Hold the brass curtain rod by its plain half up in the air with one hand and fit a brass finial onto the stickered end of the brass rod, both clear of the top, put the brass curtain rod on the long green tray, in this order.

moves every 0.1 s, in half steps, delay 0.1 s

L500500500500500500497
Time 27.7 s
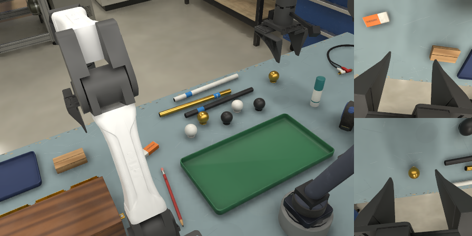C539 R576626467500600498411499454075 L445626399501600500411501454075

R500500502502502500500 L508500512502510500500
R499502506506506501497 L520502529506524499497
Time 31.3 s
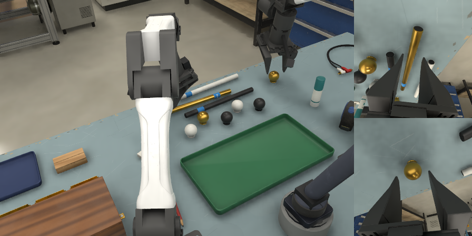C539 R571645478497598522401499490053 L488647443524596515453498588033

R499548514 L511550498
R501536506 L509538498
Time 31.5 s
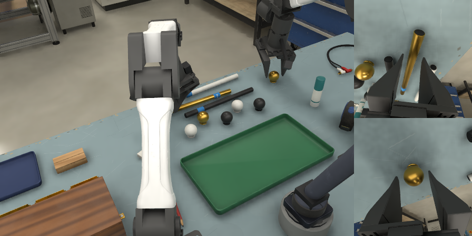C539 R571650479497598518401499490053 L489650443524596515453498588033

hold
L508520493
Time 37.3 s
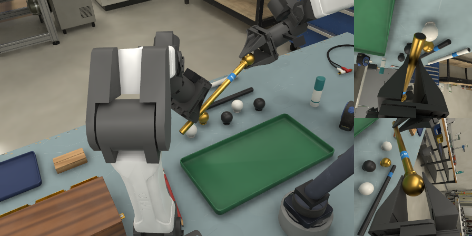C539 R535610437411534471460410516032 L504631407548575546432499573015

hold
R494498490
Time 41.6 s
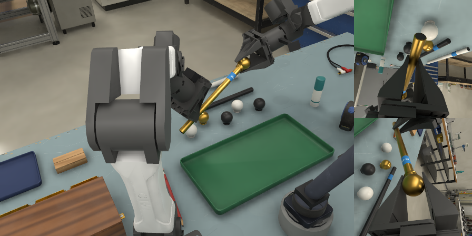C539 R532612436410534472461410517034 L504630408547574547430499572015

hold
R504492501
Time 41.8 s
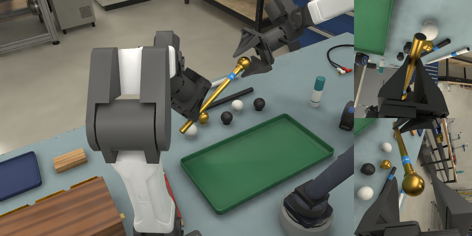C539 R532612437410534472461410517060 L504630408547574547431499572015

R516486510500500502500
R532480521
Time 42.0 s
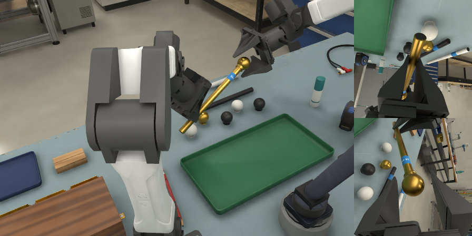C539 R532612437410534472461410517060 L504630408547574547430499572015

R552474536
R565472549 L500494498
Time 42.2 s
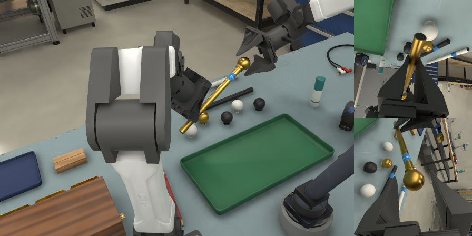C539 R535611438410534472460410518060 L504630408547574547430499572015

R575476559500500502500 L512494480500502502500
R578480566 L525492460497504505500
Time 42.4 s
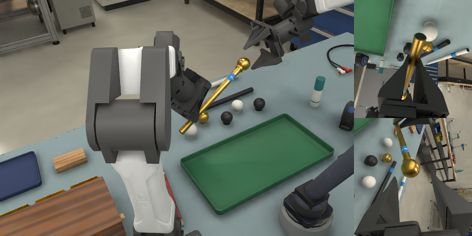C539 R541609442410534473461410516060 L504631407547575547430499572015

R572484567 L544486440495508513500
R560486564 L559480427492512517500
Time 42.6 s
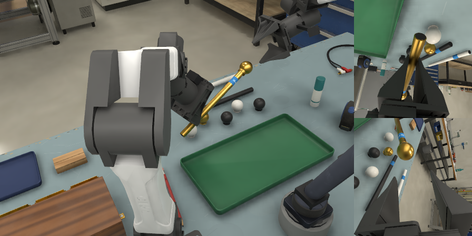C539 R548607448410535472460410517060 L506631403546577544431499573015

R548492553 L567488416489516520500
R538496541 L569504410485518523500
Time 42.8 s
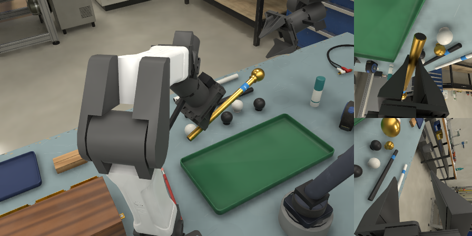C539 R553607453410535472460410517060 L511629397543581540434497575015

R525498528 L566538412482518525500
R513498517500502502500 L558566422480518526500
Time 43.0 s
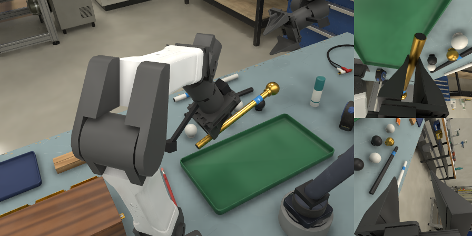C539 R556607456410534472460410517060 L517631389538587533439497579015

L540584447482516525500
L525586469485516521500
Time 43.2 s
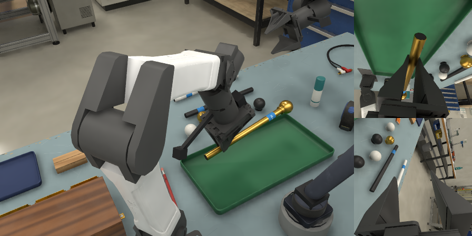C539 R557607456410534472460410517060 L521637383533591526443497582015

L513570486
L507552497
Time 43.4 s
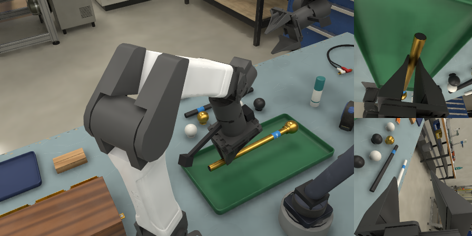C539 R557607456410534472460410517060 L523644380527594520447498585015

L505538503500502500500
L507530506
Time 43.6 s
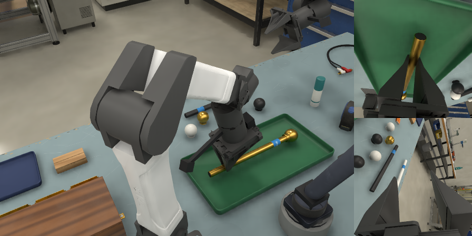C539 R557607456410534472460410517060 L523648379527595519447498585015

L505526507
L502524502
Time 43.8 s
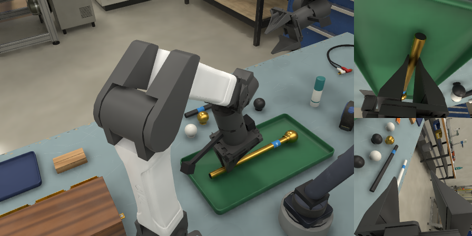C539 R557607456410534472460410517060 L524650380527594520448498585015

hold
hold
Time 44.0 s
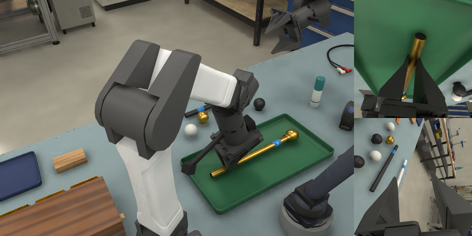C539 R557607457410534472460410517060 L524650381528594520448497585015

L498504500500500500500
L499492504502500498510
L501490504
L502490502
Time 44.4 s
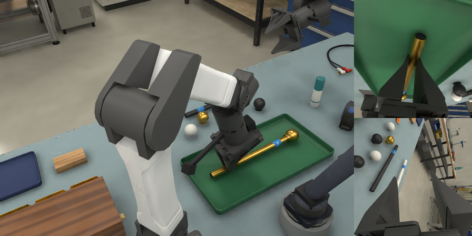C539 R557607457410534472460410517060 L524650381528594520447497585022

hold
L501486506502500498504
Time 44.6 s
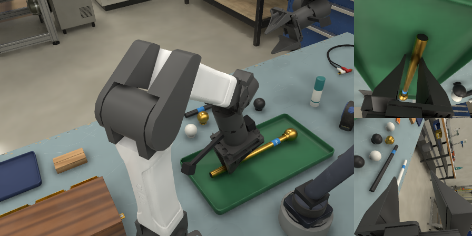C539 R557607457410534472460410517060 L524650381528594520448497585025

L499472506
L495454503502502498513
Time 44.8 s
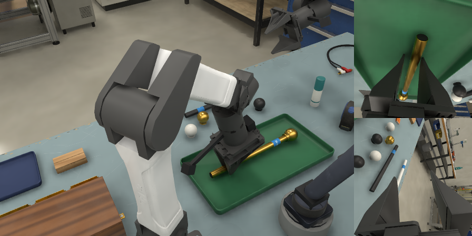C539 R557607457410534472460410517060 L524650381528594520447498585029

L489434502
L482422498503500497518
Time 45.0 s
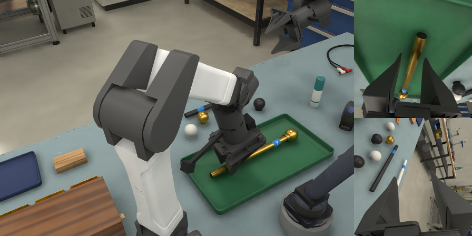C539 R557607457410534472460410517060 L523647380528594520448498585042

L469412493
L457410489
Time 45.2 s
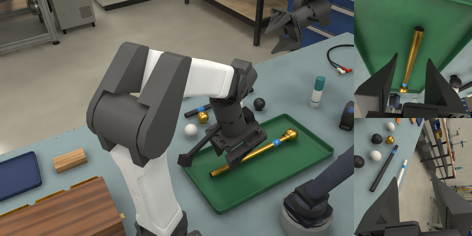C539 R557607457410534472460410517060 L522642380528594520448497585060

L454416488
L455428488
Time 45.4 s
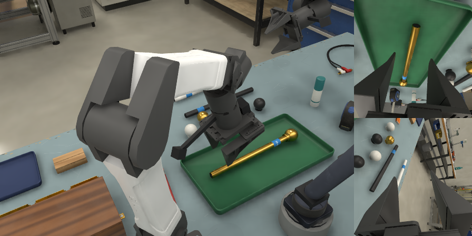C539 R557607457410534472460410517060 L518635379528594520447498585060

L463442492
L471454494
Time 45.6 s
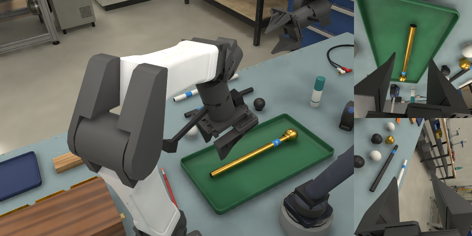C539 R557607457410534472460410517060 L514629378528594520447498585060

L482470496
L492480500
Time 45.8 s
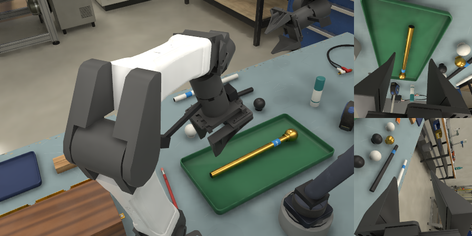C539 R557607457410534472460410517060 L511625377528594520447498585060

hold
hold
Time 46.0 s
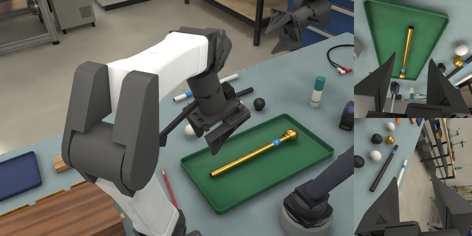C539 R557607457410534472460410517060 L510624377528594520448498585060

L502490502
hold
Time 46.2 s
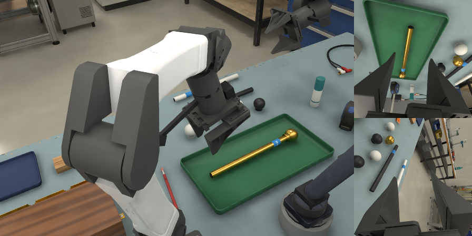C539 R557607457410534472460410517060 L510624377528594520447498585060

hold
hold
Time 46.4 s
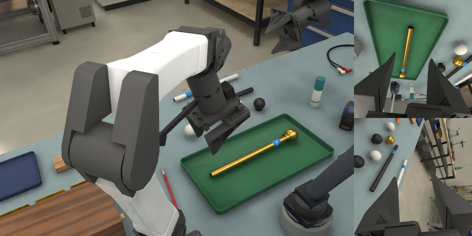C539 R557606457410534472460410517060 L510624377528594520447498585060

hold
hold
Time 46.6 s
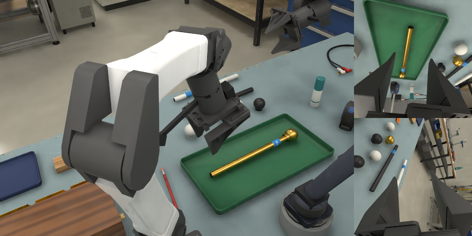C539 R557606457410534472460410517060 L510624377528594520447498585060

hold
hold
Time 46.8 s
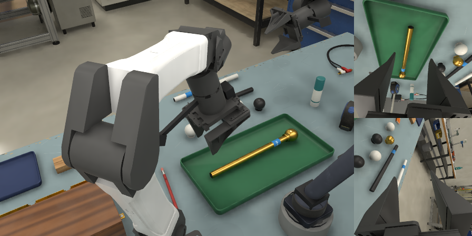C539 R557606457410534472460410517060 L510624377528594520447498585060

done
